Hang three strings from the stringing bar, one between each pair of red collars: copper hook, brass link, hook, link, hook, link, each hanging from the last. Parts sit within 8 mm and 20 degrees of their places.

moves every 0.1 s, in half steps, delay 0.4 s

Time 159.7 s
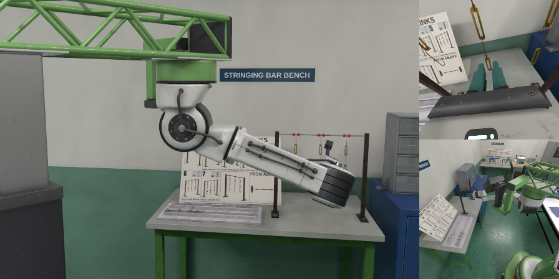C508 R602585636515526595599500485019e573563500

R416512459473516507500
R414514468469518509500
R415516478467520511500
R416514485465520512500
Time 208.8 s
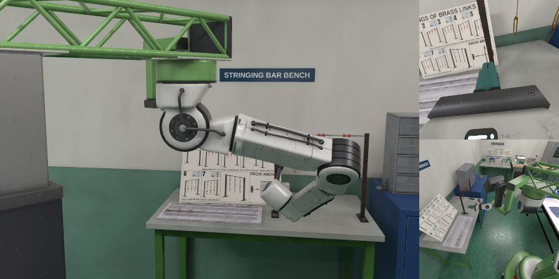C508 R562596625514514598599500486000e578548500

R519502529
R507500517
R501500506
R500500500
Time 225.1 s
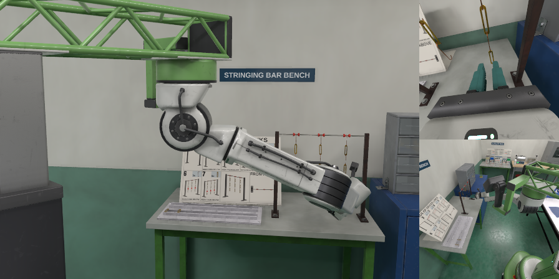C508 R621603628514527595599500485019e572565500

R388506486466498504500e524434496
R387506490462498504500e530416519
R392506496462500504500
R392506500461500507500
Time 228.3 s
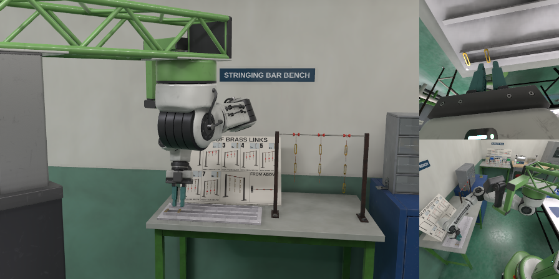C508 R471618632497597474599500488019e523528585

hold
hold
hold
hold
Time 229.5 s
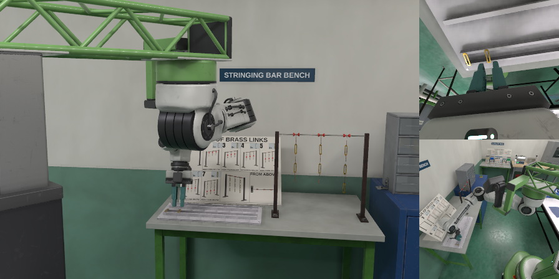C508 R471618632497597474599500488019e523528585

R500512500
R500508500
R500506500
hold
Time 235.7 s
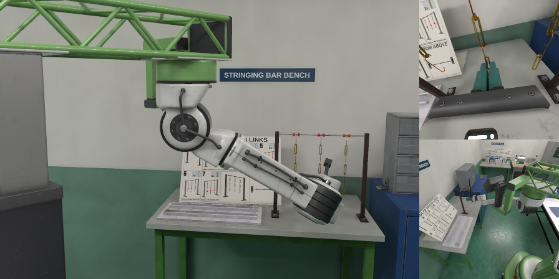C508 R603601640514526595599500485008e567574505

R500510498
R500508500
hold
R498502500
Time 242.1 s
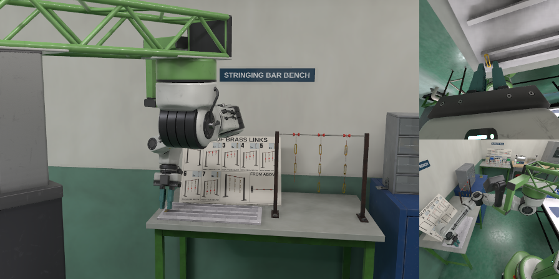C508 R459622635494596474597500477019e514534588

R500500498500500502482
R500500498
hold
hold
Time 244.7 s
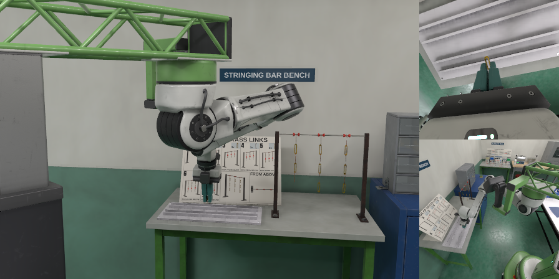C508 R501610626503597522598502479008e557517560

R576496495539498493500
R578496495539500493500
R579496499539500491500
R581496501537498492500
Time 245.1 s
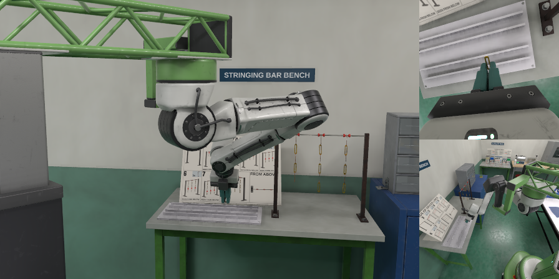C508 R517610624507588547598502481008e569522543

R584496502537498492500
R590496505539498493500
R593494511539498493500
R600494516539498491500
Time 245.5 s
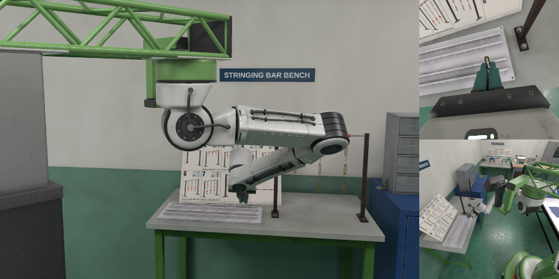C508 R534609623511571569598502482008e577537521

R603494521537498492500
R598496530532500495500
R589496536524500496500
R572496541514500498500
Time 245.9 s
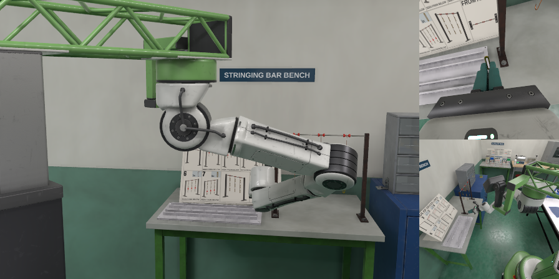C508 R552608624513549586599502484008e576555500

R554496542
R531498539
R517498530
R507498517
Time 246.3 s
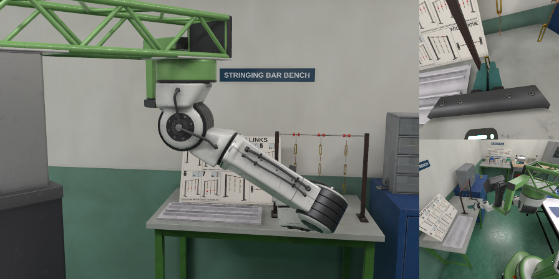C508 R572607630514529595599500485008e565577492

hold
hold
hold
R500494514
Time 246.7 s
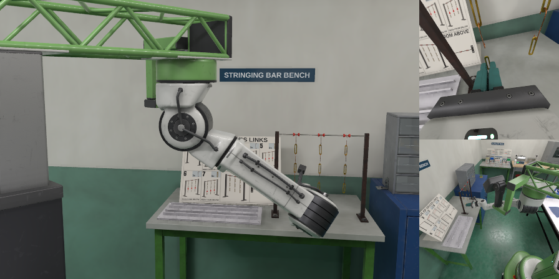C508 R580607638514526595599500485008e563580499

R501488528500500498500
R501484528
R501482516
R503480506
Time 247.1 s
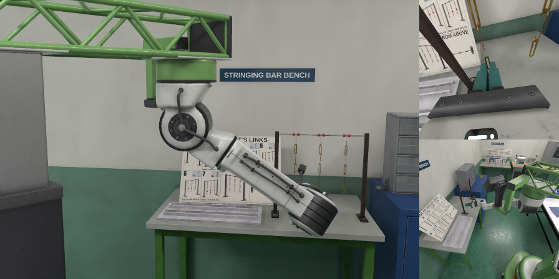C508 R580607639514526595599500485008e563580500

R500480500
R499484494
R498492490
R498496490
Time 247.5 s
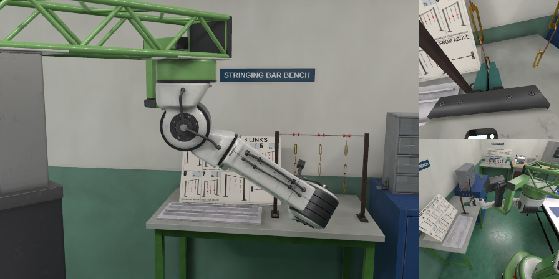C508 R581603644514526595599500485008e565577505

R498500490
R499504492
R499510496
R500510500
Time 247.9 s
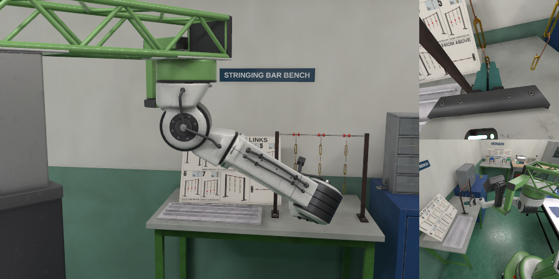C508 R581601642514526595599500485008e567574504

R500508500
hold
hold
R500500500
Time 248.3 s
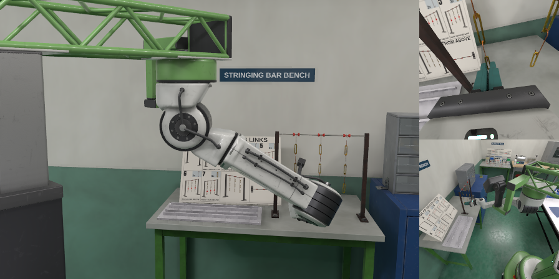C508 R581602641514526595599500485008e566575503

hold
hold
R500498500500498500511
hold
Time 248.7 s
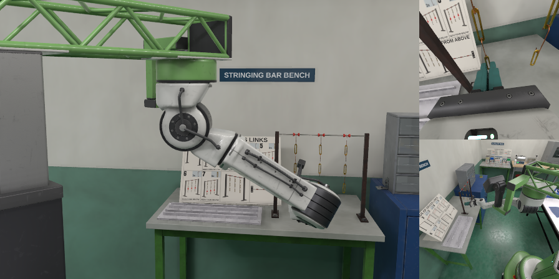C508 R581603641514526595599500485008e566576503

R500498500500500500500
hold
hold
R500500498
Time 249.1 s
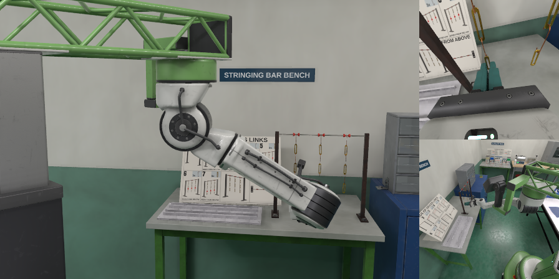C508 R580603641514526596599500486008e566576503

hold
hold
R499498492
R498496476
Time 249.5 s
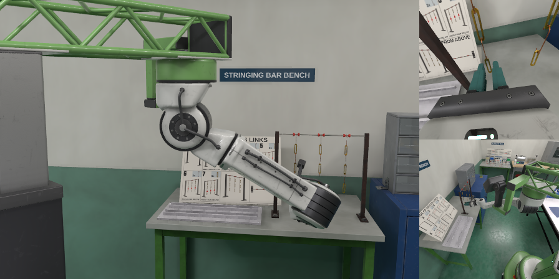C508 R580603641514526595599500486019e566576503

R499488458
R503480443502500500500
R508470436510500498538
R510464436522500498500
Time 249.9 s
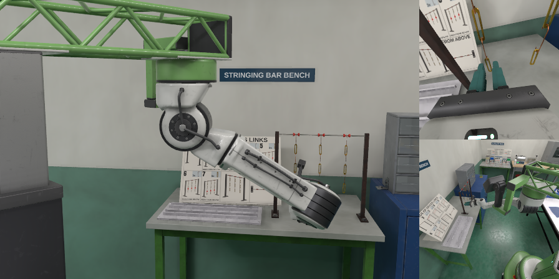C508 R580603640514526595599500486019e566576502

R511462441530500497500
R514462447534500494500
R513464453532500495500
R513468457528500495500
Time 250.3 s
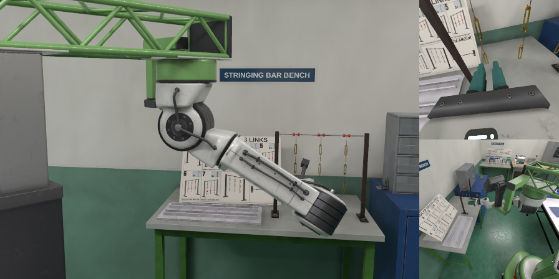C508 R581598628514522597599500485019e565576490

R510472464522500496500
R509476470518500497500e461530498
R507480479512500498500e479516497
Re492506499
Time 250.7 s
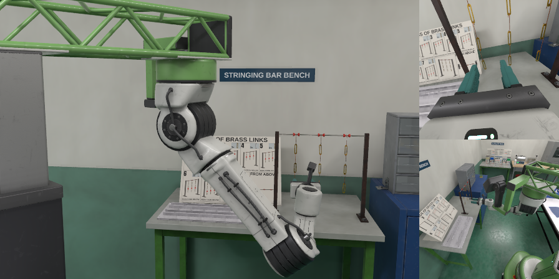C508 R583591617515499599599500485053e546597482

hold
hold
hold
hold
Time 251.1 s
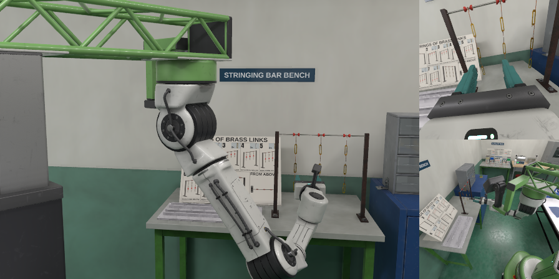C508 R585586611515488598599499485057e536604482

hold
hold
hold
hold
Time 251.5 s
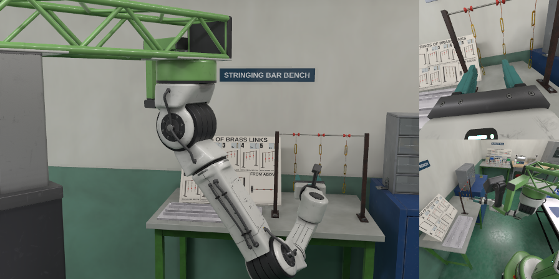C508 R585586611515488598599499485057e536604482

hold
hold
hold
hold
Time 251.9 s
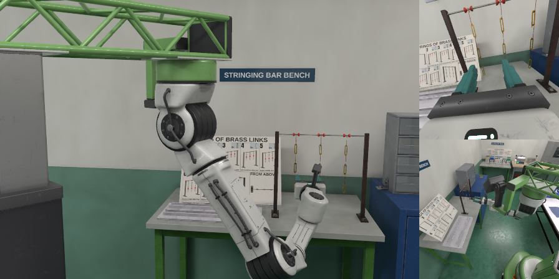C508 R585586611515488598599499485057e536604482

hold
hold
hold
hold
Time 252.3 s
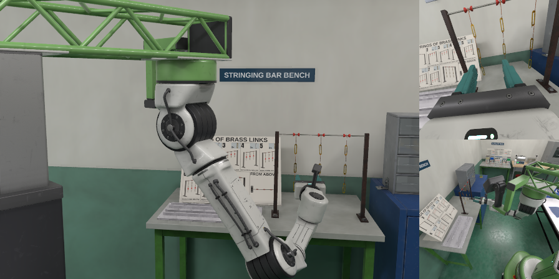C508 R585586611515488598599499485057e536604482

hold
hold
hold
hold
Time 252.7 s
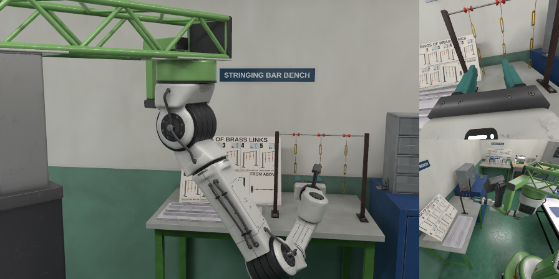C508 R585586611515488598599499485057e536604482

done
